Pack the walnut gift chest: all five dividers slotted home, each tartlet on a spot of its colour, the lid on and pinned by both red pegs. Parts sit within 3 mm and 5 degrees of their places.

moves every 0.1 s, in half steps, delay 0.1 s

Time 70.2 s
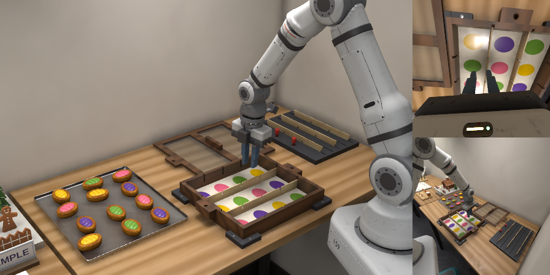C527 R537700596499600501576501435021e574569549

R541494568500464500500
R540498566501462497500
R540498566501462497500
R541498568500464500500
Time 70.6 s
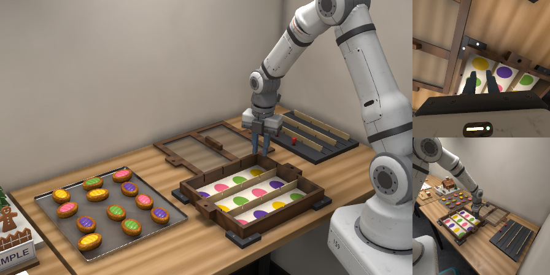C527 R546699611500600501591500459021e578571556

R543500568500464500500
R541500568502462499500
R540500566502462499500
R540502566500464500500
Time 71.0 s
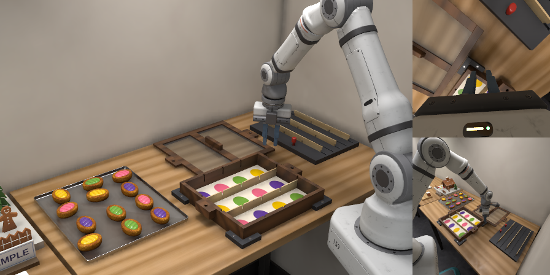C527 R555699626500600501599500485021e582575563

R540504566500464500500
R541504568502464499500
R540504566502464499500
R540506566500462500500
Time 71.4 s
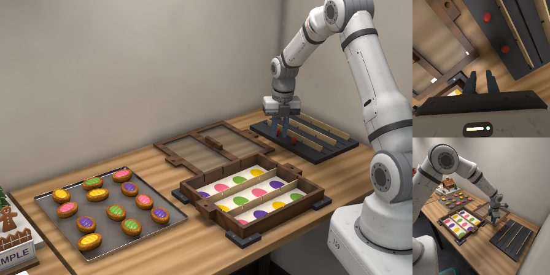C527 R564699641500600501599500513021e586580571

R540508566500462500500
R540508566502464499500
R540510566502464499500
R539512563500464500500
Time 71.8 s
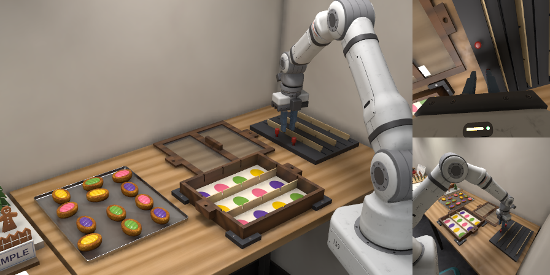C527 R573701655500600501592500540021e591587580

R531514553500468500500
R521512537502474499500
R511508519502484499500
hold
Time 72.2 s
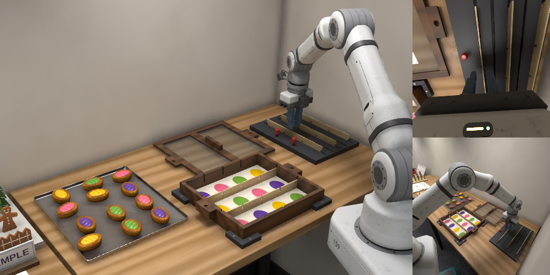C527 R580704665500600501581500559021e594595587

hold
hold
R500514500
R500528500
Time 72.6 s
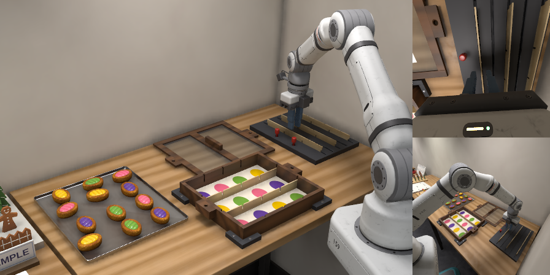C527 R580704666500600501580499560021e594596587

R500532500
R500528500
R500524500
R500520500
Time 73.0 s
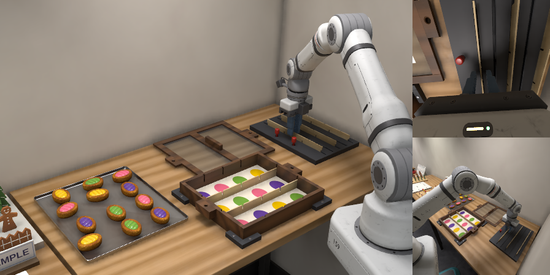C527 R580711666500600501580499560021e594599589

hold
R500502500
R500498500500500500478
hold
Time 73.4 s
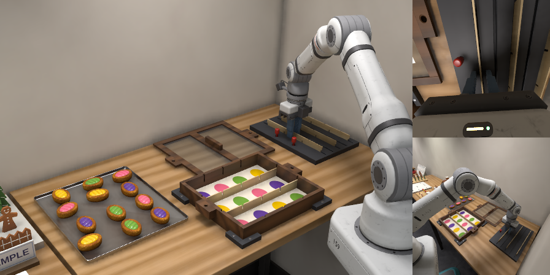C527 R580713665500600501580499560021e593600590

hold
R500500500
hold
hold
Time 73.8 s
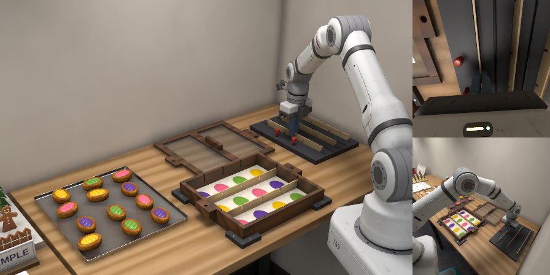C527 R580713666500600501580499560002e593600590

R500498500
R500490500
R500480500
R500470500
R500462500
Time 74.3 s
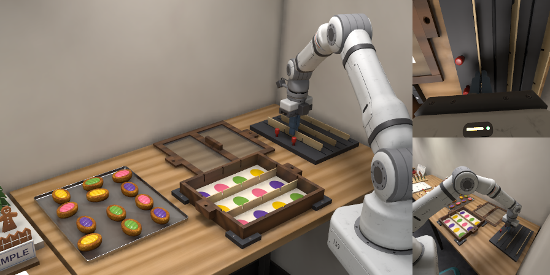C527 R580710666500600501580499560002e594599589

R500454500
R498450494
R490456472
R480464443
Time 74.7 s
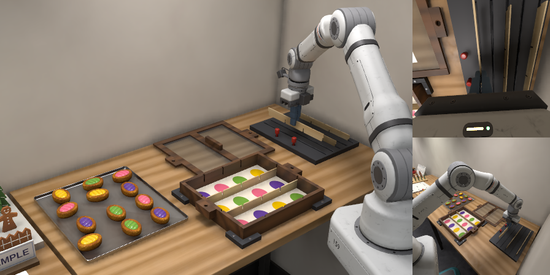C527 R580700665500600501580499560002e594594586

R471474423
R467484412
R468490407
R467494406
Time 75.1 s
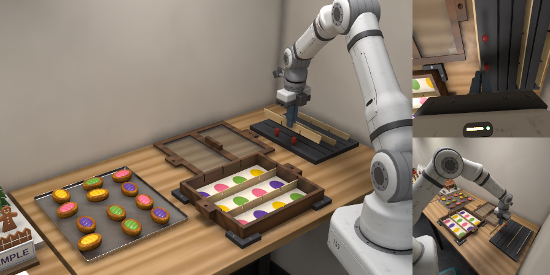C527 R573695648500600501580499560002e592583576

R465496406498498501500
R466498408
R466500408
R466502408
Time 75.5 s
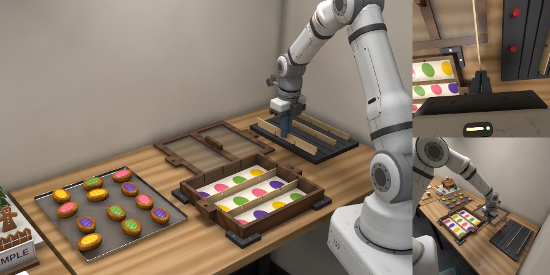C527 R566695627500600501580499561002e589573564

R466504408
R468504407
R468506407
R466510408
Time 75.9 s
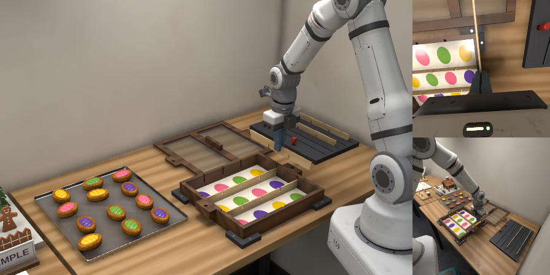C527 R558695607500600501580499560002e586567553

R468514416
R472514427
R482514447
R489512468
